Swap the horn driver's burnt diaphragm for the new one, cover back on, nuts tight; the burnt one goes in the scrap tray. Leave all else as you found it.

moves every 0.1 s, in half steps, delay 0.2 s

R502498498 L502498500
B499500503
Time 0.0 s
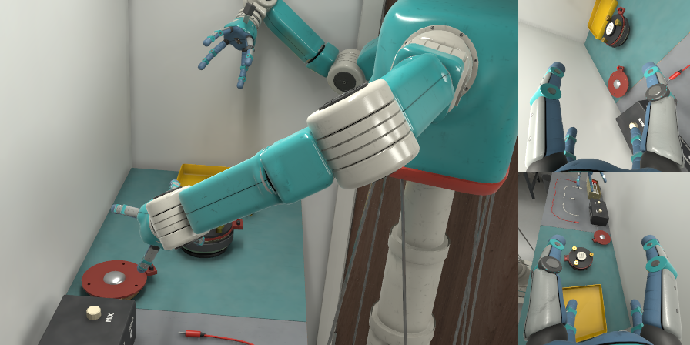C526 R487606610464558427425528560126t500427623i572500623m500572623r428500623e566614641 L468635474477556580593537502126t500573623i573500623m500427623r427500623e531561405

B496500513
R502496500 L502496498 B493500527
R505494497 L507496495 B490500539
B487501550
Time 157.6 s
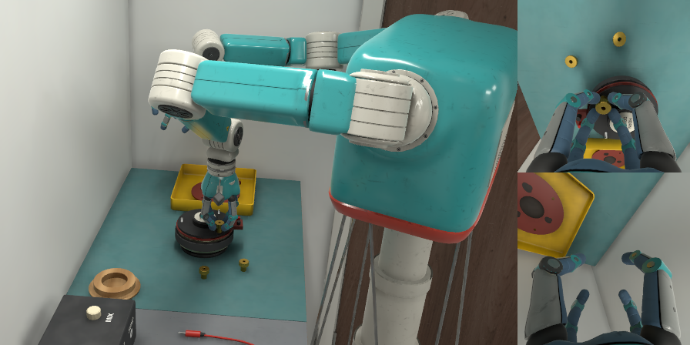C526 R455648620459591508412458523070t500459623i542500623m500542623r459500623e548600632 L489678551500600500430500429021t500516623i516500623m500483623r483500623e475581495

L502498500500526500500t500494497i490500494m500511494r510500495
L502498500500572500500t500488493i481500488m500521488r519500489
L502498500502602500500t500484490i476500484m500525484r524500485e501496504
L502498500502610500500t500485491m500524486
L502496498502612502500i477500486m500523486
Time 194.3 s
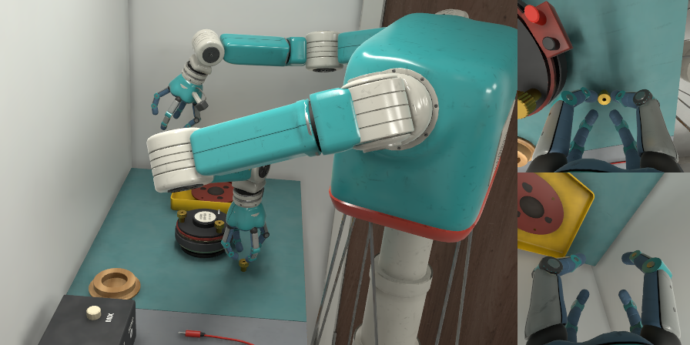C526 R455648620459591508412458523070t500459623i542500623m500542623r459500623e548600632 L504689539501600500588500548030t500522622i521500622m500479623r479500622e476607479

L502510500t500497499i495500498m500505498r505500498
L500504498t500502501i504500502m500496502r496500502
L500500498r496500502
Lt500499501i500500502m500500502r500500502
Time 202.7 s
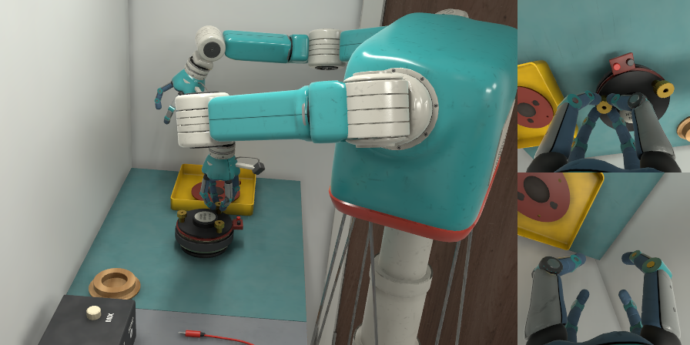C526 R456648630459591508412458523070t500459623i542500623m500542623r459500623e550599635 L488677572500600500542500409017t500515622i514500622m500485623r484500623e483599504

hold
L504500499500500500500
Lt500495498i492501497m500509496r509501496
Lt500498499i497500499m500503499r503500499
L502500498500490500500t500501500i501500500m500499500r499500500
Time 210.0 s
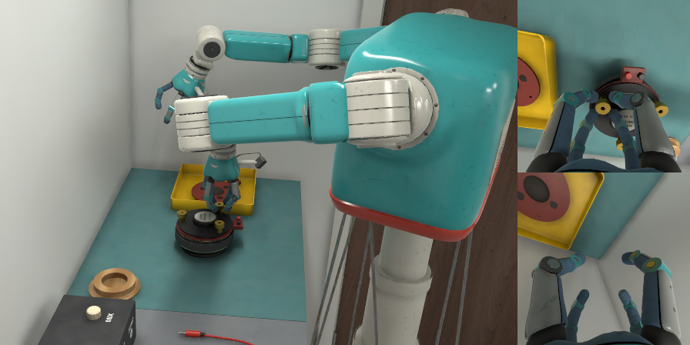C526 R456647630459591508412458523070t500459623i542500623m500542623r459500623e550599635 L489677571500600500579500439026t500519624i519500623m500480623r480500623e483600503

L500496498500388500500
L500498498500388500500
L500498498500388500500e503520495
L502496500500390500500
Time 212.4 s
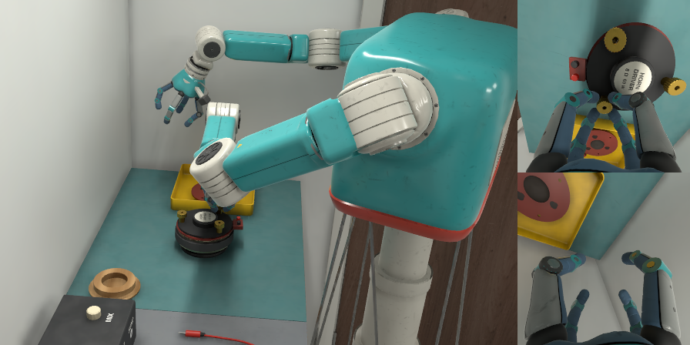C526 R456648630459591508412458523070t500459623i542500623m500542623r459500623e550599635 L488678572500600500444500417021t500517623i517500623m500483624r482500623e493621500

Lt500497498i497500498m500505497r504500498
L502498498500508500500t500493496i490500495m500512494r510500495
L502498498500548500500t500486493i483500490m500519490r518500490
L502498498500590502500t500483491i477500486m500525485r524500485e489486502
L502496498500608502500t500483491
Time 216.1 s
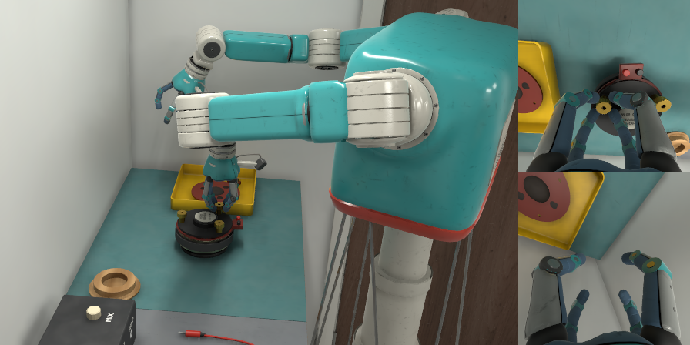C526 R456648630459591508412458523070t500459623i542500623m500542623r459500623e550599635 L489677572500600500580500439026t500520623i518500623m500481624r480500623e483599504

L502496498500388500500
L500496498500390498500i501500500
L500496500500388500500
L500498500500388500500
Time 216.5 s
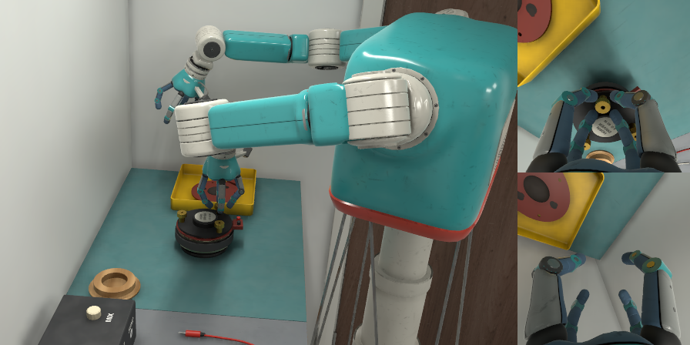C526 R456648630459591508412458523070t500459623i542500623m500542623r459500623e550599635 L489677572500600500598500521030t500521623i521500623m500478623r478500623e484602503

L502498498500388500500
L502496498498388500500
L502496498500388498500
L502498500500390500500e508524493
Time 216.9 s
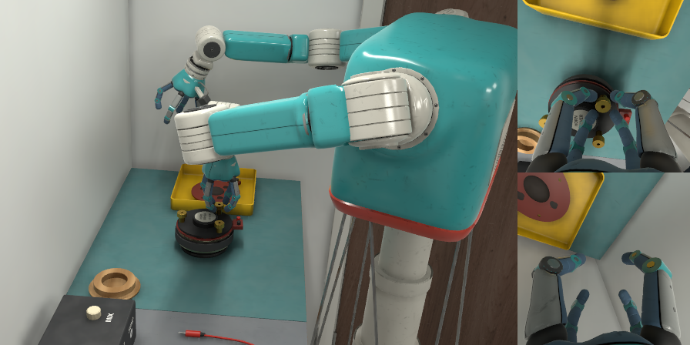C526 R456648630459591508412458523070t500459623i542500623m500542623r459500623e550599635 L488678572500600500558500581030t500521623i522500623m500478623r478500623e484605502

L502498498498388500500
L502498498500388500500
L502496500500388500500
L502496500500388500500
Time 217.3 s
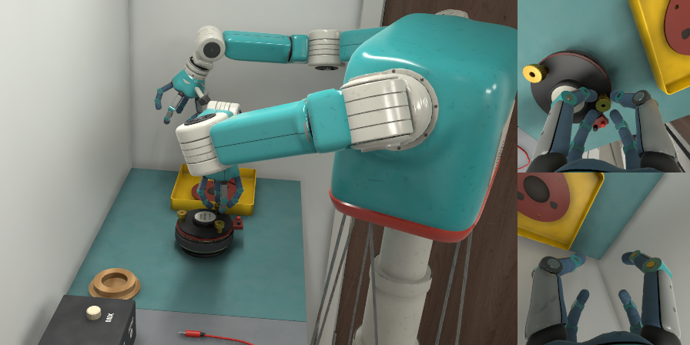C526 R456648630459591508412458523070t500459623i542500623m500542623r459500623e550599635 L488678571500600500466500594030t500522623i522500623m500478623r478500623e486609501

L502498500500388500500
L500498498498388500500
L500498498500388498500
L502498498500390500500
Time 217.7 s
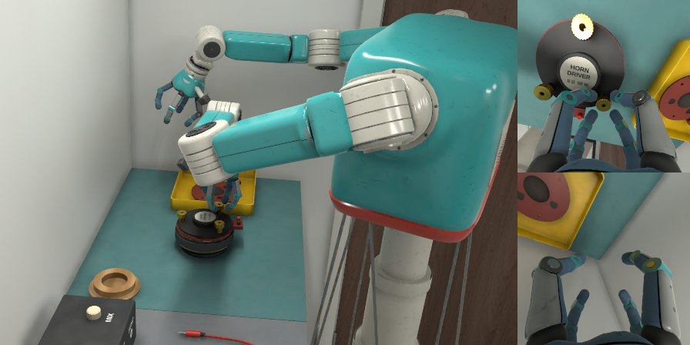C526 R456647630459591508412458523070t500459623i542500623m500542623r459500623e550599635 L489677572500600500407500537030t500522623i522500623m500478623r478500623e488613500

L502500500500388500500e520528500
L502500500500388500500
L502500498498396498500t500496500i497500500m500504500r504500500
L500498498500436500500i496500500m500505500r505500500
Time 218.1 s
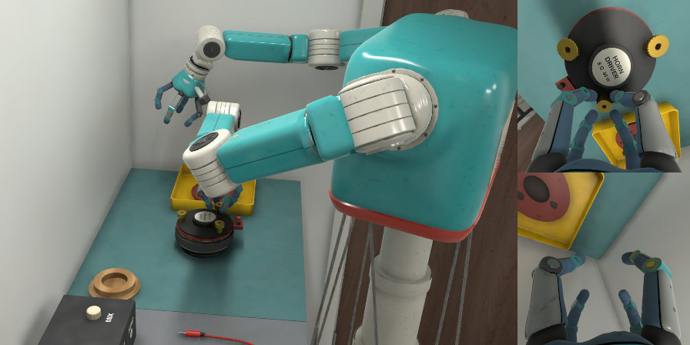C526 R456647630459591508412458523070t500459623i542500623m500542623r459500623e550599635 L488678572500600500411500455030t500522623i522500623m500478623r478500623e491618500

L500498498500476500500t500496500r505500500
Lt500496500i496500500m500505500r505500500
L502498500t500496500i496500500m500505500r505500500
Lt500496500i496500500m500505500r501500500
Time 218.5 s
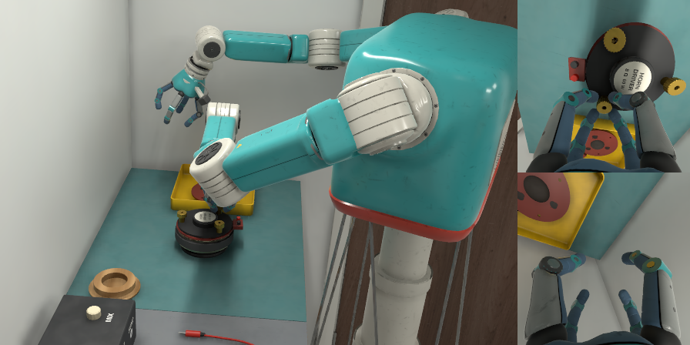C526 R456648630459591508412458523070t500459623i542500623m500542623r459500623e550599635 L488678571500600500444500417023t500518623i519500623m500482623r482500623e493621500

Lt500501500i496500500m500500499
L502498498500510500500t500495497i494500497m500507496r508500496
L502498498500548500500t500489494i486500492m500516491r518500491
L502498500502590502500t500487493i484500491m500519490r520500489
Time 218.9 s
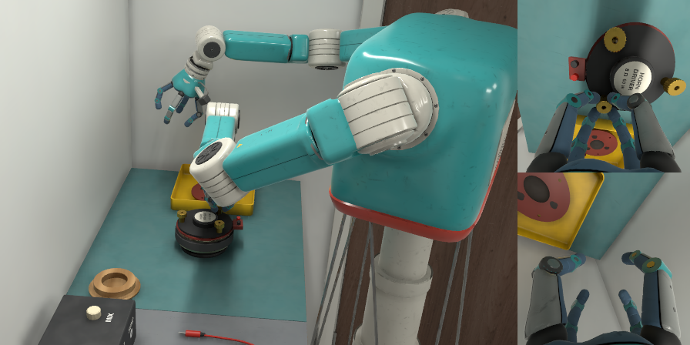C526 R456648630459591508412458523070t500459623i542500623m500542623r459500623e550599635 L488678572500600500444500417019t500516624i516500623m500484624r483500624e493621500

L502498500502608502500t500488494i485500492m500517491r519500490
L502496498500610500500
L502496498500612500500
L502496498500612500500
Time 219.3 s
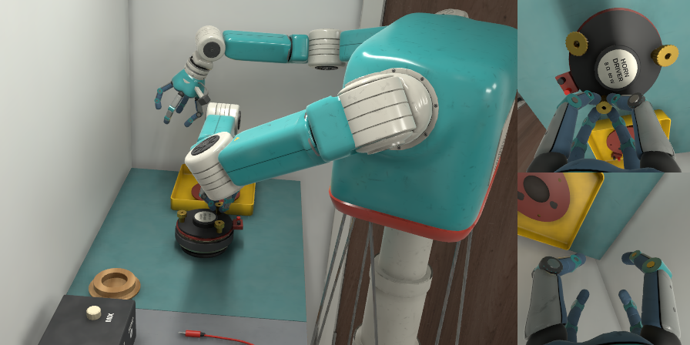C526 R456648630459591508412458523070t500459623i542500623m500542623r459500623e550599635 L488678572500600500408500460016t500515623i515500622m500486622r485500623e490617500

L502496498502612500500
L504496499502614500500
L504496499500612502500
L504496501500612502500t500487494i484500491m500517491r519500490e497488505
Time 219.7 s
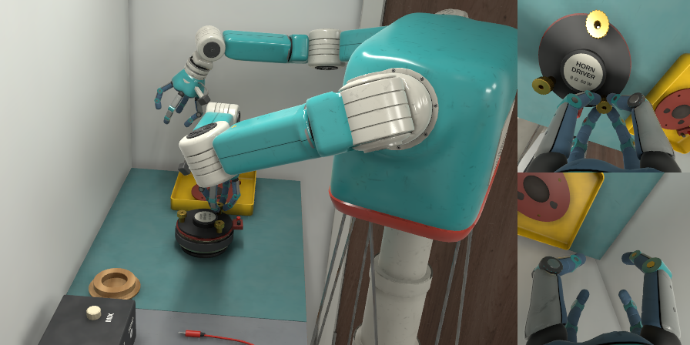C526 R456648630459591508412458523070t500459623i542500623m500542623r459500623e550599635 L488678572500600500410500543016t500515623i515500622m500485622r485500623e487612500

L504496499502612500500t500486492i482500489m500519489r521500488
L504496499502612500500t500488494i485500492m499516492r517500491
L504498499500612500500t500487493i482500490m499518490r519500489
L504498499500612500500t500485492i480500488m500521488r521500487
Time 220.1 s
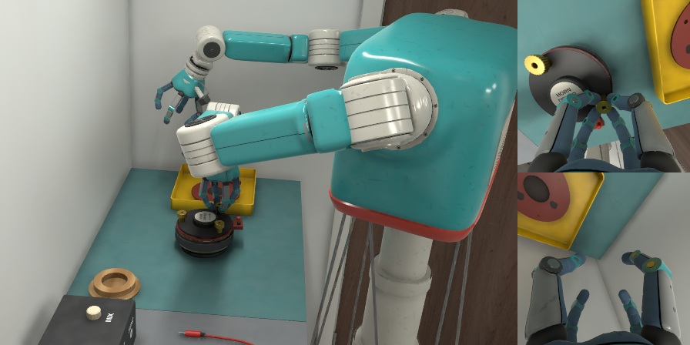C526 R456648630459591508412458523070t500459623i542500623m500542623r459500623e550599635 L488678572500600500463500593016t500515623i515500622m500486622r485500623e486609501

L504496499500614500500t500484491i478501487m500523487r523501486
L504496499502612500500
L504496499502612500500
L504496499500612500500i478501486m500523486
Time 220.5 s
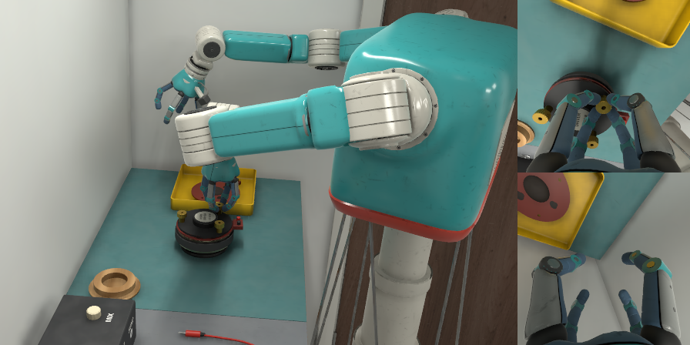C526 R456648630459591508412458523070t500459623i542500623m500542623r459500623e550599635 L488678572500600500555500584016t500515623i515500622m500486623r486500623e485605503

L504498499500614500500
L504498499502612500500
L504496499502612500500
L504496499500614500500
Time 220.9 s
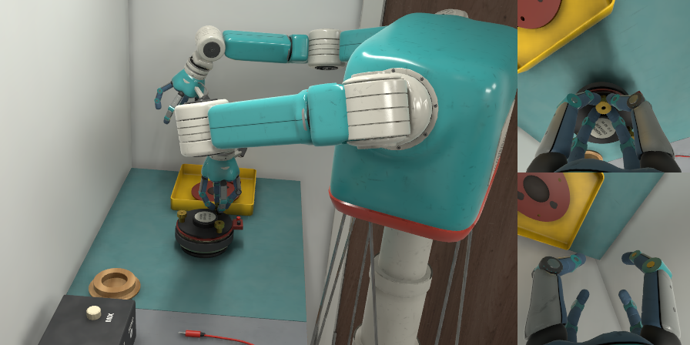C526 R456648631459591508412458523070t500459623i542500623m500542623r459500623e550599635 L488678572500600500599500514016t500514622i515500622m500485623r486500623e484602504

L504498499500614500500
L504498499502612500500
L504496499502612500500e500498500
L504496499500606502500
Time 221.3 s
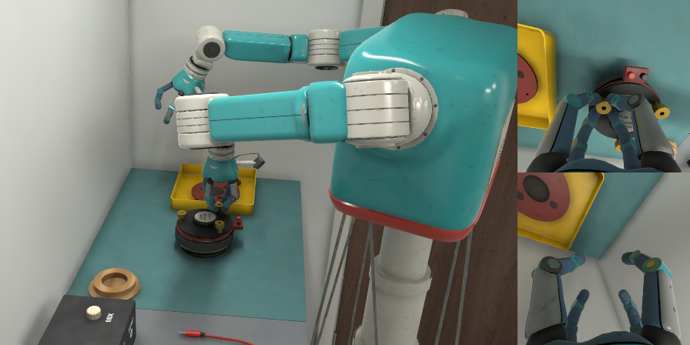C526 R456648631459591508412458523070t500459623i542500623m500542623r459500623e550599635 L488678572500600500575500434016t500515623i515500622m500485623r485500623e483599504

L504498499500566502500
L504498499500524500500
hold
Li479500488m499523486
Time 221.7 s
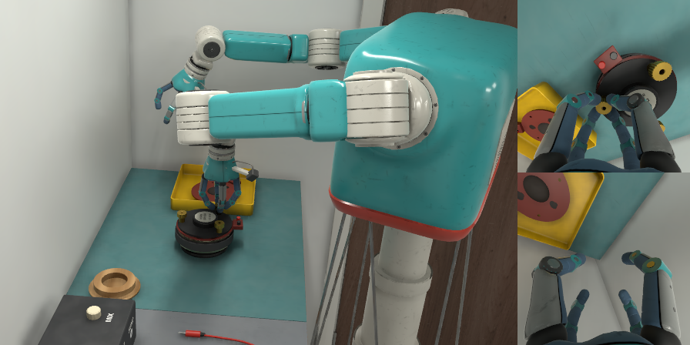C526 R456648630459591508412458523070t500459623i542500623m500542623r459500623e550599635 L488678572500600500519500402016t500514622i514500622m500485623r485500623e483598505

Lt500488494i484500491m499518490r518500490
R502496498 Lt500496498i494500497m500507497r507500497
L504496499500500500500t500501500i501500500m500499500r499500500
Lt500502500i502500500m500498500r498500500
L502496498t500503500i503500500m500497500r497500500
L502484498t500504500i504500500m500497500r497500500
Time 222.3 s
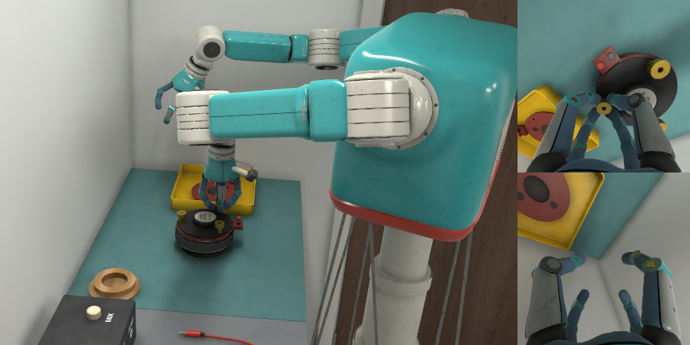C526 R456648630459591508412458523070t500459623i542500623m500542623r459500623e550599635 L488678572500600500514500401019t500515623i515500622m500483623r483500624e483598505

L500466498t500506500i506500500m500493499r494500499
L499444494t500506500i506500501
L498428481m500496500r496500500
L490426451t500510500i511500501m500490500r490500500
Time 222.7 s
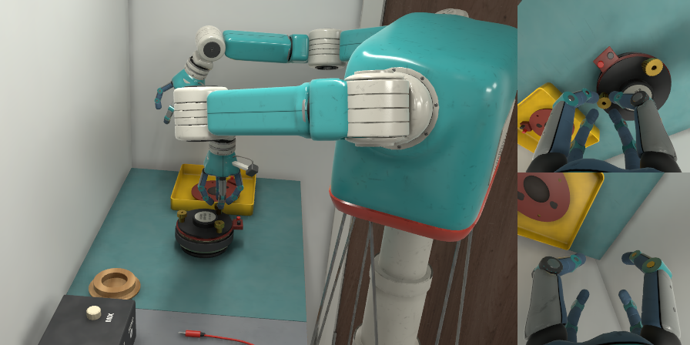C526 R456648630459591508412458523070t500459623i542500623m500542623r459500623e550599635 L488674571500600500514500401028t500521623i520500622m500479623r479500623e482596504

L485432419t500517501i518500501m500483501r483500501
L481446400t500517500i518500500m500483500r483500500
L480460393498496502500i513500500
L480470393495482505500t500505500
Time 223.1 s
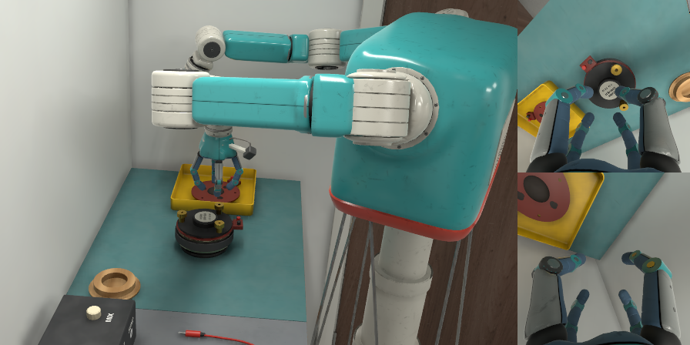C526 R456648630459591508412458523070t500459623i542500623m500542623r459500623e550599635 L486658558500600500514500401053t500534623i532500623m500467623r467500623e474586493

L481476391494468511500
L480480387493462515500
L479482389493460515500
L479484389494458517500
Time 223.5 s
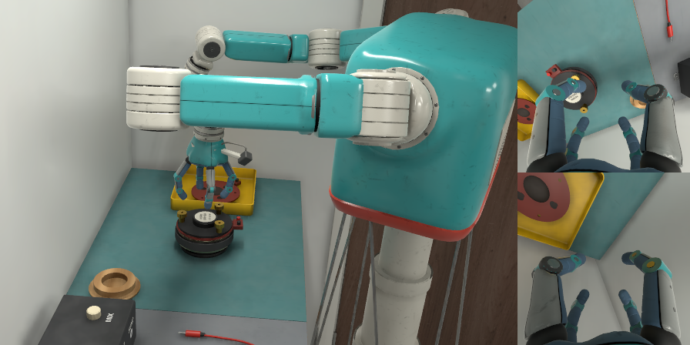C526 R456648630459591508412458523070t500459623i542500623m500542623r459500623e550599635 L481653534494600497531499405070t500541623i541500623m500459623r459500623e469579472

L480486387494458517500
L479488389496460518500
L479490389498460520500
L479492389498460520500
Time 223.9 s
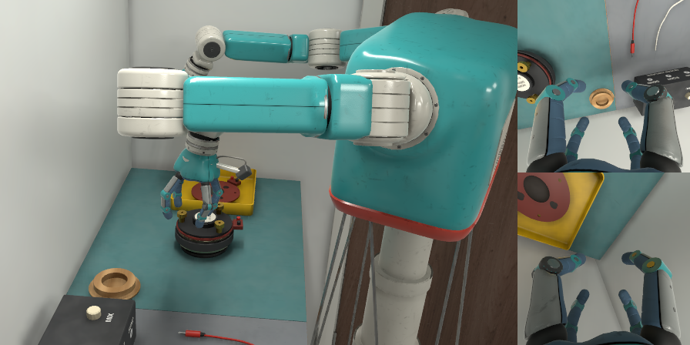C526 R456648630459591508412458523070t500459623i542500623m500542623r459500623e550599635 L475650509483598489559501419070t500542623i541500623m500458623r459500623e469573451

L480492387500460520500
L479492389502460521500
L479494389502462521500
L480496387504462521500
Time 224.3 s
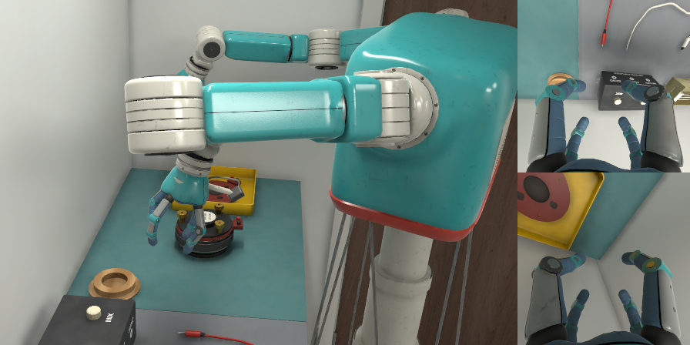C526 R456648630459591508412458523070t500459623i542500623m500542623r459500623e550599635 L470648484473595482580512441070t500541623i541500623m500458623r459500623e476569431

L479496389505462524500
L481496389505464524500
L480496387505464524500
L479496389507464526500
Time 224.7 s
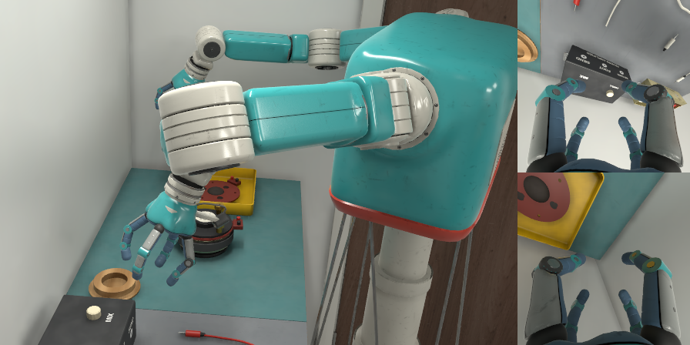C526 R456648630459591508412458523070t500459623i542500623m500542623r459500623e550599635 L465647459463590476590528467070t500541623i541500623m500458623r459500623e490565412

L479498389509464526500
L480498387510464527500
L479498389510466527500
L479498389510468527500
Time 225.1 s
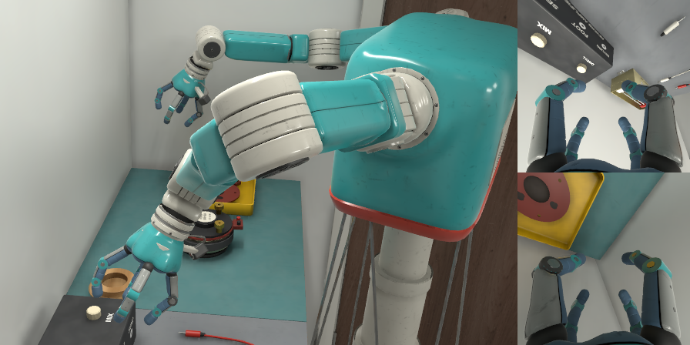C526 R456647630459591508412458523070t500459623i542500623m500542623r459500623e550599635 L460647434454583470588547494070t500541623i541500623m500458623r459500623e506559400

L479500391510468527500
L481500400511472525500
L486498415509476523500e524494493
L489498436508482518500
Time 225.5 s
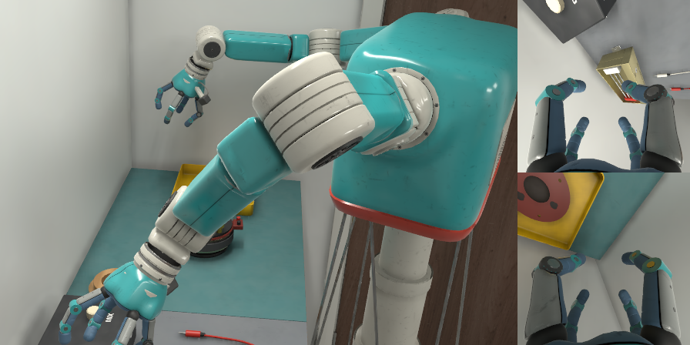C526 R456647630459591508412458523070t500459623i542500623m500542623r459500623e550599635 L454647410445575464575563519070t500541623i541500623m500458623r459500623e516553396

L491498457506488511500
L497498477503494507500
hold
hold
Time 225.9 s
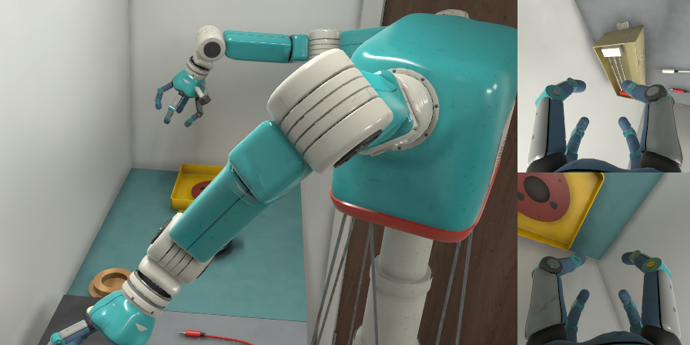C526 R456647630459591508412458523070t500459623i542500623m500542623r459500623e550599635 L452647397441571461564570531070t500541623i541500623m500458623r459500623e520552395

hold
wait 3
L502500502
hold
hold
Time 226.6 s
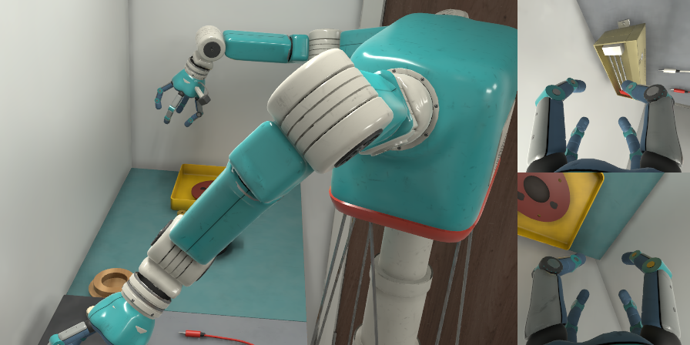C526 R456647630459591508412458523070t500459623i542500623m500542623r459500623e550599635 L452647397441570461563571531070t500541623i541500623m500458623r459500623e520552395

L500496498
hold
hold
hold
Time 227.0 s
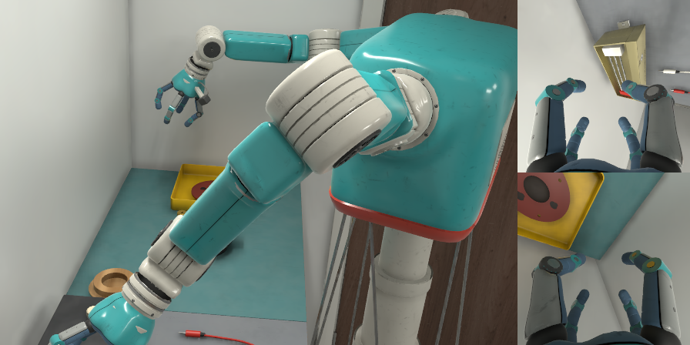C526 R456647630459591508412458523070t500459623i542500623m500542623r459500623e550599635 L452647397441570461564571531070t500541623i541500623m500458623r459500623e520552395

hold
hold
hold
hold
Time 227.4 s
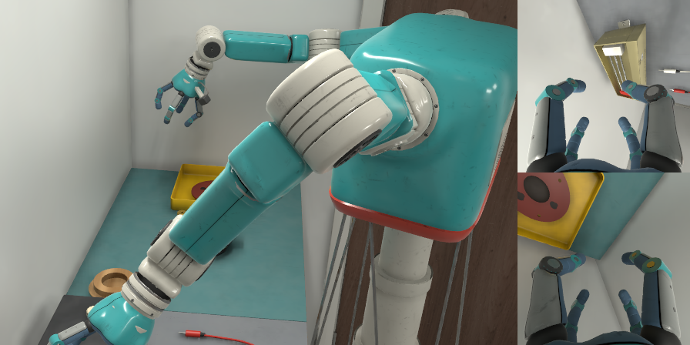C526 R456647630459591508412458523070t500459623i542500623m500542623r459500623e550599635 L452647397441570461563571531070t500541623i541500623m500458623r459500623e520552395

done
